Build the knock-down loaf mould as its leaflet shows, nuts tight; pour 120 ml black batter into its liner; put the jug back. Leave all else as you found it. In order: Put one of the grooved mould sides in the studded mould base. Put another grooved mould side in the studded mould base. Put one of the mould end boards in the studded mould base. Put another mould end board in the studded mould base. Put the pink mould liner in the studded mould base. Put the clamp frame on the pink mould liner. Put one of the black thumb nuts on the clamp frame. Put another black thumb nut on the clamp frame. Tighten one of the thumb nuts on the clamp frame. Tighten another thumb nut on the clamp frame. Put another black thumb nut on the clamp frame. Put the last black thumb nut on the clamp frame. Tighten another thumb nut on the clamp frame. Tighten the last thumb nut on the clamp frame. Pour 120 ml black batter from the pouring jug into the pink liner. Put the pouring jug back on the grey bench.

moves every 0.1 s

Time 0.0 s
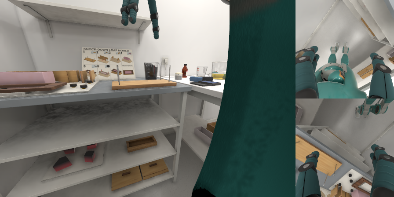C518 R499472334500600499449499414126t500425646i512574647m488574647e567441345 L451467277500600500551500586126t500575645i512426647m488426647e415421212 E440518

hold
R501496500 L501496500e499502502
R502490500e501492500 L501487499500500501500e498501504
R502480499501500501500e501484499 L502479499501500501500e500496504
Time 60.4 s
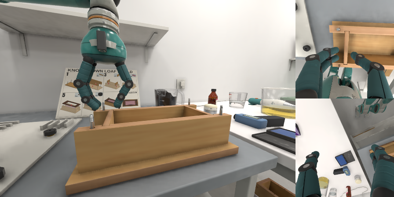C509 R597478269500600500401500513126t500425646i512574647m488574647e633446209 L476507307498600499597502523034t500526646i512475646m488476647e403451295 E507509

L470479500t500523500i500477500m500476500
L455490499t500526500i500474500m500473500
L445498498500500499500t500527500i500474500m500473499
L443500498t500528499i500477500m500475499
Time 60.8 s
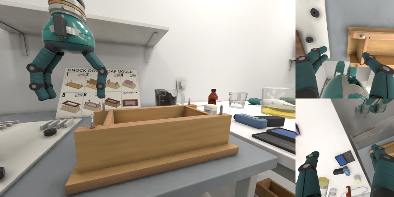C509 R597478269499600500401499513126t500425646i512574647m488574647e633446209 L456503307499600499597501523097t500558646i512444647m488444647e389449284 E507509

L442500499t500521499i500482500m500483500
L443500499t500511499m500490500
L443500499t500504500i500491499m500493499
L443500499500499500500t500502500
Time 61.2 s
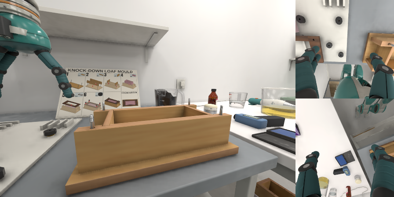C509 R597478269499600500401499513126t500425646i512574647m488574647e633446209 L431503307500600499597501523126t500574645i512428646m488428647e373449265 E507509

L443500499t500501500i500497500m500497500
L443500499
L443500499
L442500499
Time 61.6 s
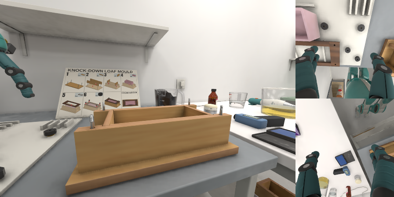C509 R597478269500600500401499513126t500425646i512574647m488574647e633446209 L406503307500600499597500524126t500575645i512426647m488426647e365448246 E507509

L443500499501500500500
L443501499e496498473
L443501499e497500479
L443500500501499501500e498500484
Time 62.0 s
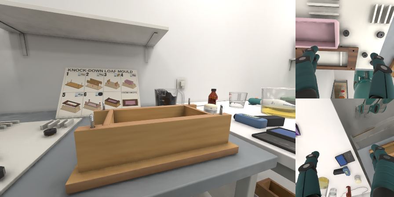C509 R597478269500600500401500513126t500425646i512574647m488574647e633446210 L385504307501600500597500524126t500575645i512426647m488426647e363446235 E507509

L443499499
L442500499
L444501499500500500500
L448503499
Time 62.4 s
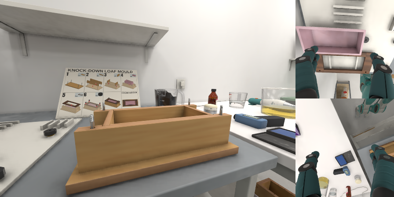C509 R597478269500600500401500513126t500425646i512574647m488574647e633446209 L357504306501600500597499525126t500575645i512426647m488426647e363446231 E507509

L460509499
L478518500
L492519500
L498512500
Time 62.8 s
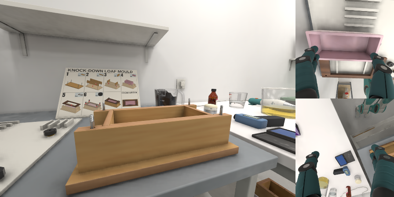C509 R597478269500600500401500513126t500425646i512574647m488574647e633446209 L348510306501600500597499525126t500575645i512426647m488426647e363446233 E507509

L500505500
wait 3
L500500500
hold
hold
Lt500502499i500498499m500498499
Lt500509495i500491495m500491495
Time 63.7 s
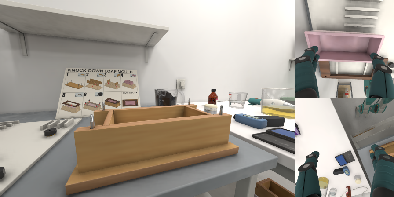C509 R597478269500600500401500513126t500425646i512574647m488574647e633446209 L348511306500600500597500525126t500575645i512426647m488426647e363446233 E507509

Lt500518488i500481489m500481489
Lt500523483i500476485m500476485
Lt500519485i500480486m500480486
Lt500511491
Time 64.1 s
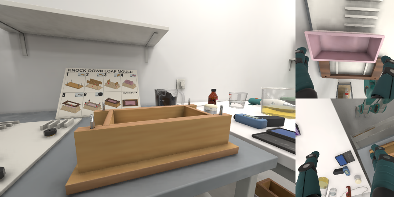C509 R597478269500600500401500513126t500425646i512574647m488574647e633446209 L348511306500600500597500525126t500598630i512403633m488403633e363446233 E507509

Lt500504496
hold
hold
L500506500t500495505i500506504m500506504
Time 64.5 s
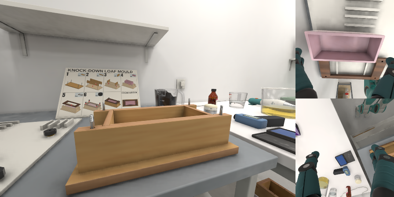C509 R597478269500600500401500513126t500425646i512574647m488574647e633446209 L348511306500600500597500525126t500602626i512399630m488399629e363446233 E507509

L500512500
L500514500501500500500t500495504i500506503m500506503
L500514500t500495504i500505502m500505503
L500519499t500495504i500501501m500501501
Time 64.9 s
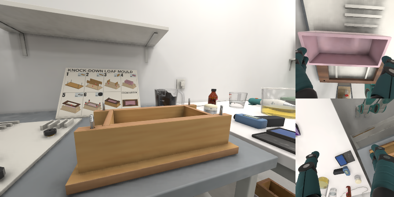C509 R597478269500600500401500513126t500425646i512574647m488574647e633446209 L348517306500600501597499525126t500596631i512407634m488406633e363447233 E507509

L500525500t500491506i500504503m500504503
L500528500t500498501i500502502m500502501
L500526500t500499501i500504502m500503502
L499516500t500504497i500499499m500498499
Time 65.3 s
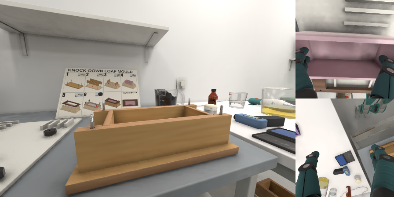C509 R597478269500600500401500513126t500425646i512574647m488574647e633446209 L348529306500600501597499525126t500591635i512410636m488408635e363448235 E507509

Lt500508494i500492496m500493496
L500500500t500510491i500488492m500490493
L500500500500500501500t500508493i500491494
L500500500
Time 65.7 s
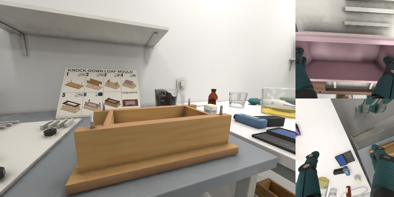C509 R597478269500600500401500513126t500425646i512574647m488574647e633446209 L348529306500600501597500525126t500598629i512402632m488402632e363448236 E507509

Lt500505496i500495496m500495496
Li500494495m500494495
Lt500506495i500493494m500493495
Lt500507494i500492493m500492494
Lt500508493i500492493m500492493
Lt500509492i500491492m500491492
Lt500510491m500490491
Li500490491m500489491
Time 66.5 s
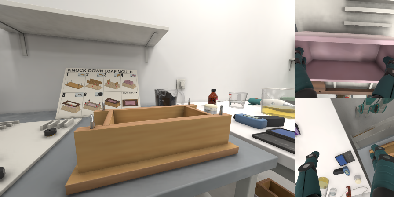C509 R597478269500600500401500513126t500425646i512574647m488574647e633446209 L348529306500600501597499525126t500598629i512402632m488402632e363448236 E507509

Lt500511490i500489490m500489489
Lt500512489i500488489m500488488
Li500488489m500487487
Lt500514487i500487488m500485483
Lm500484482
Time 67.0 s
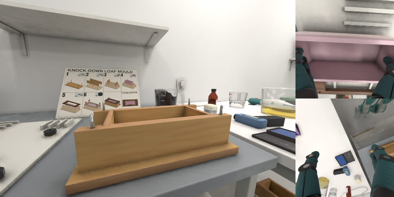C509 R597478269500600500401500513126t500425646i512574647m488574647e633446209 L348529307500600501597499525126t500597629i512401632m488402633e363448236 E507509

L499494500t500515486i500486486m500483480
L499482500t500516485i500486485m500482479
L501469500500500500500t500518483i500486484m500483479
L501460500t500520481m500483478e499499492
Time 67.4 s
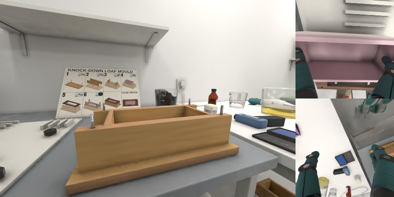C509 R597478269500600500401500513126t500425646i512574647m488574647e633446209 L348522306500600501597500525126t500595630i512399631m488399631e363447234 E507509

L501456500t500521480i500486484m500483477
L501454501t500521479i500486483m500485479
L504457501t500522478i500486482m500485479
L511461501t500523477i500485481m500485479
